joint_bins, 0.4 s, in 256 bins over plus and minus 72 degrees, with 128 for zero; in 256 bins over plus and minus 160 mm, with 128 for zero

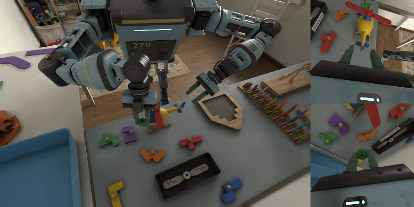R joints 111 24 -73 100 -112 99 -95, 554 -80 204, 30 1 -95, 22 97 8, 29. L joints 100 75 -91 134 -86 32 -28, 394 167 131, 21 -74 -64, -96 -27 0, 50. Torso joints 376. Base. Camera 855 -78 686, -62 9 -78, 12 99 2

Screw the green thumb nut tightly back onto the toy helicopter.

130 116 120 125 148 130 130 43 127 129 128 127 132 128 123 116 128 128 128 128
